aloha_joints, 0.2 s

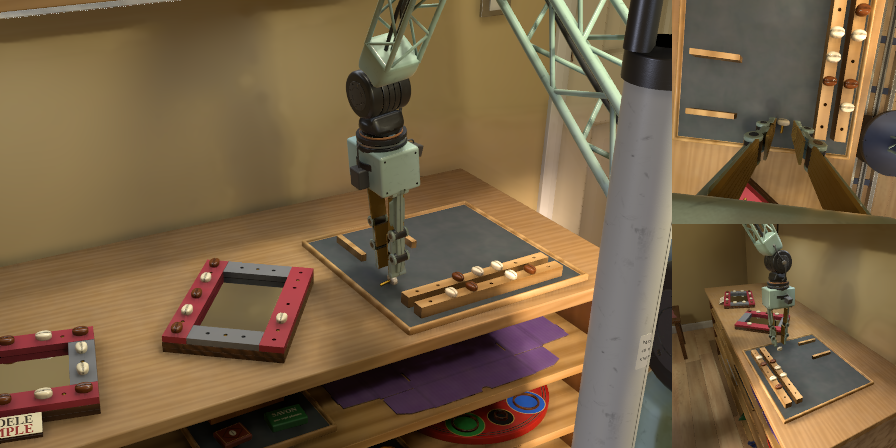R joints 6 52 96 -11 32 93, 853 -124 843, 0 -11 -99, -100 0 0, 33. Torso joints 159. Camera -496 745 1681, 79 -44 -43, -48 -88 1
[0.107, 0.906, 1.672, -0.200, 0.565, 1.628, 0.19, 0.159]

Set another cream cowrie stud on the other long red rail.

[0.157, 0.906, 1.660, -0.015, 0.573, 1.413, 0.20, 0.159]
